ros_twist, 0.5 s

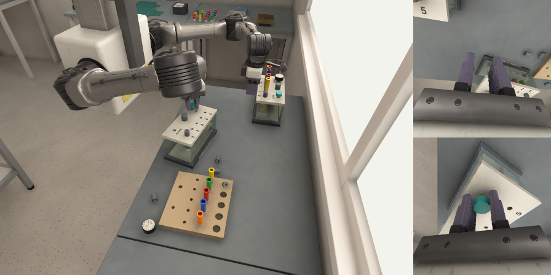R 303 37 147, 0 0 -100, 79 61 0, 24. L 520 120 217, 0 0 -100, 10 -100 0, 26. Base. Camera 636 -747 739, -24 70 -67, 94 33 1

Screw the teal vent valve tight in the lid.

right_twist: {linear: {x: 0.000, y: 0.000, z: 0.000}, angular: {x: 0.00, y: 0.00, z: -0.01}}
right_gripper: {position: 0.034}
left_twist: {linear: {x: 0.000, y: 0.000, z: 0.000}, angular: {x: 0.00, y: 0.00, z: 0.00}}
left_gripper: {position: 0.026}
cmd_vel: {linear: {x: 0.000, y: 0.000}, angular: {z: 0.000}}
